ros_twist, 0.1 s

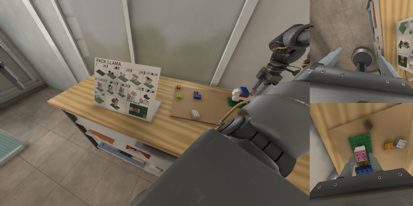R 121 -831 125, 0 0 -100, -55 84 0, 44. L 609 169 302, 0 0 -100, 0 -100 0, 110. Base. Head -39 43. Camera 115 -53 488, 57 -46 -68, -63 -78 0

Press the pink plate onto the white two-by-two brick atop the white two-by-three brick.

right_twist: {linear: {x: 0.004, y: 0.001, z: 0.006}, angular: {x: 0.00, y: 0.00, z: 0.00}}
right_gripper: {position: 0.046}
left_twist: {linear: {x: 0.000, y: 0.000, z: 0.000}, angular: {x: 0.00, y: 0.00, z: 0.00}}
left_gripper: {position: 0.110}
cmd_vel: {linear: {x: 0.000, y: 0.000}, angular: {z: 0.00}}
head: {pan: 0.00, tilt: 0.00}
